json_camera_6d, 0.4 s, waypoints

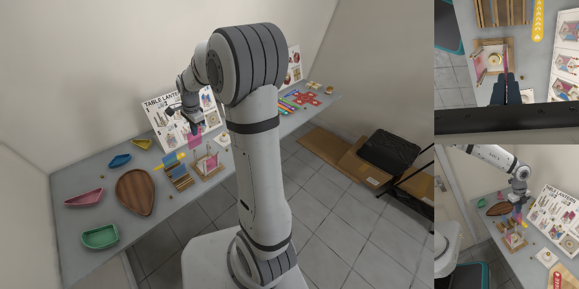R -102 -55 735, -1 69 73, -63 -57 52, 2. Base. Head -14 47. Camera 736, 0 -68 -73
{"arm": {"position": [-0.102, -0.055, 0.735], "rotation": [-0.773, 0.457, -0.440, -0.634, -0.567, 0.525], "gripper": 0.002}, "base": [0.000, 0.000, 0.000], "head": [-0.245, 0.820]}

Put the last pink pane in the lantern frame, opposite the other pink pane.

{"arm": {"position": [-0.078, -0.064, 0.745], "rotation": [-0.784, 0.451, -0.426, -0.621, -0.572, 0.537], "gripper": 0.003}, "base": [0.000, 0.000, 0.000], "head": [-0.244, 0.820]}
